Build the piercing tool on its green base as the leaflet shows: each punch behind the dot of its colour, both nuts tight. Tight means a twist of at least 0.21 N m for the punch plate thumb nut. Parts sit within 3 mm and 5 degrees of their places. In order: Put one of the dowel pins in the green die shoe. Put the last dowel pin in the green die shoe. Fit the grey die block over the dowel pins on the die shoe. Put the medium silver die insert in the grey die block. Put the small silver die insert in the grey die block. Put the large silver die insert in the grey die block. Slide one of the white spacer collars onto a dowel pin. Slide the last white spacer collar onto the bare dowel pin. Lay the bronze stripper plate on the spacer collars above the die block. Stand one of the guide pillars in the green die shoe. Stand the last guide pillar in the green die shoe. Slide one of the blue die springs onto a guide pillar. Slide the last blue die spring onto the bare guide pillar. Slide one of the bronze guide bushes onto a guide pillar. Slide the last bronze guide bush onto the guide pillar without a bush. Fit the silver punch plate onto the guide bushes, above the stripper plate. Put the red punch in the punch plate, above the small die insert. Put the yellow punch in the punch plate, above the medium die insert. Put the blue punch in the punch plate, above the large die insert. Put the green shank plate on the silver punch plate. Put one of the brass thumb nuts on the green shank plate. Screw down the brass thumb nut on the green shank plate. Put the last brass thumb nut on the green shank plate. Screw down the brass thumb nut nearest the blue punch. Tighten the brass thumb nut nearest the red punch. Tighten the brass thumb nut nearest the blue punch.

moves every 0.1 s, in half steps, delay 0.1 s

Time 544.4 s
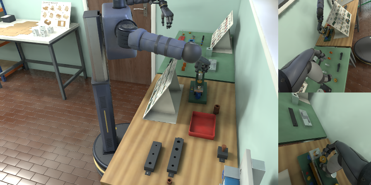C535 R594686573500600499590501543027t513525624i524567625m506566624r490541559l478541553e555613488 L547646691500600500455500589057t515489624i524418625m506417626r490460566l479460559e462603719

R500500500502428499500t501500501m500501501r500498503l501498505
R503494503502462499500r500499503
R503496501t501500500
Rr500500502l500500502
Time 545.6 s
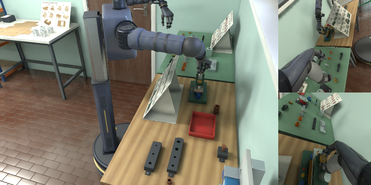C535 R594686573500600500566500575020t514528624i524563625m507563625r490540564l479539558e554604485 L547646691500600500455500589057t515489624i524418625m506417626r490460566l479460559e462605719

R500500500500542500500r500500497l501501498
R500500500500546500500t504520494m499490496l501501498
R500500500499548498500t506523493i498488496m500489496r500500497l500501498
R501500497499548498500t508526491i498487495m500488495r500500497l500500498e509516520
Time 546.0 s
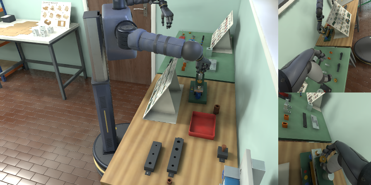C535 R594686573500600500585500553020t511528624i524562625m506563625r490540561l479540555e554609485 L547646691500600500455500589057t515489624i524418625m506417626r490460566l479460559e462605719

R501500497500540500500t508527490m499487494l500500498
R502500499500522500500r500501498l500501498
R501498497t510526491m499486494r500501498l500501498
hold
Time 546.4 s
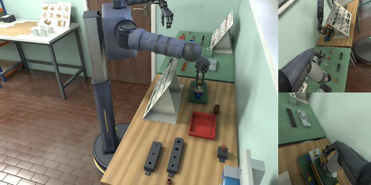C535 R594686573500600500595500532018t510529623i525561625m505563625r490541558l479541552e556612489 L547646691500600500455500589057t515489624i524418625m506417626r490460566l479460559e462604719

hold
R501500497498518501500t511526491r499501499l500501499
R501500497500532500500
R501500497500524500500t512526490i496487495r500502499
hold
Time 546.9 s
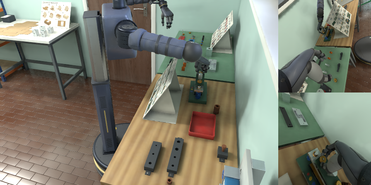C535 R594686573500600500598500521018t510529624i525561625m506563625r490542556l478542551e557613491 L547646691500600500455500589057t515489624i524418625m506417626r490460566l479460559e462604719

hold
R499500498500502500500t511521494i498490497m500489495
Rt503508499i500496499m500498499
Rt498499500i501499500m500503501
